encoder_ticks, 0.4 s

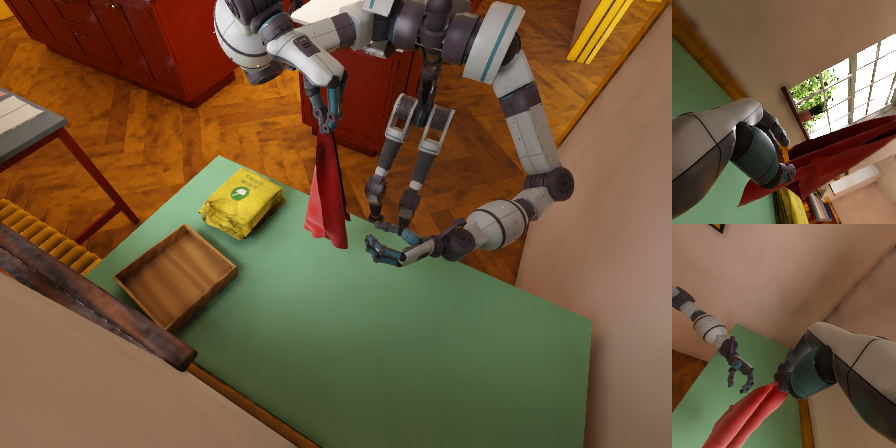R joints 108 27 -44 82 99 -89 -23, 750 -23 561, 4 18 -98, 18 97 18, 0, tips 19 50 153, 31 60 154, 5 60 155. L joints 45 47 -36 100 152 -22 -4, 726 122 221, 0 -99 14, -100 0 0, 34, tips 22 -31 153, 30 -85 155, 6 -85 155. Torso joints 488. Base. Camera 1227 246 974, -51 -26 -82, -48 88 2
3273,2352,1544,2980,3177,1033,1790,0,19,50,153,31,60,154,5,60,155,2564,2581,1644,3191,3772,1803,1999,34,22,-31,153,30,-85,155,6,-85,155,488,0,0,2048

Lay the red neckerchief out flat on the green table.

3271,2352,1543,2981,3177,1033,1790,0,24,70,146,29,48,149,6,54,151,2561,2560,1641,3210,3712,1829,2043,34,22,-31,153,30,-85,155,6,-86,154,488,0,0,2048
